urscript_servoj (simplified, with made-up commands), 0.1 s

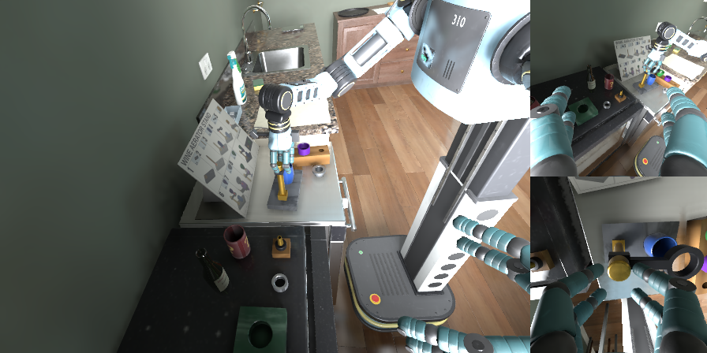R joints 47 3 -50 78 38 -107 154, 489 -8 181, 0 0 -100, -24 -97 0, 34, tips 18 -25 131, 19 25 131, -19 24 131, -19 -24 131. L joints -36 41 71 106 -57 93 -144, 323 467 399, 64 -68 -36, -69 -71 11, 112, tips 19 66 131, 19 -66 131, -19 -66 131, -19 66 131. Torso joints 869. Base. Camera 470 578 677, 11 -73 -67, -99 -1 -15
right: servoj([0.8229, 0.0515, -0.8711, 1.3627, 0.6548, -1.8669, 2.6942])
right: rq_move(178)
right: set_thumb([0.018, -0.025, 0.131])
right: set_index([0.019, 0.025, 0.131])
right: set_middle([-0.019, 0.024, 0.131])
right: set_ring([-0.019, -0.024, 0.131])
left: servoj([-0.6207, 0.7241, 1.2447, 1.8478, -0.9982, 1.6250, -2.5073])
left: rq_move(0)
left: set_thumb([0.019, 0.066, 0.131])
left: set_index([0.019, -0.066, 0.131])
left: set_middle([-0.019, -0.066, 0.131])
left: set_ring([-0.019, 0.066, 0.131])
set_torso([0.869])
set_base([0.000, 0.000, 0.0000])

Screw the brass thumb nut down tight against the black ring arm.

right: servoj([0.8649, 0.1244, -0.9413, 1.3961, 0.7563, -1.8362, 2.2035])
right: rq_move(179)
right: set_index([0.019, 0.024, 0.131])
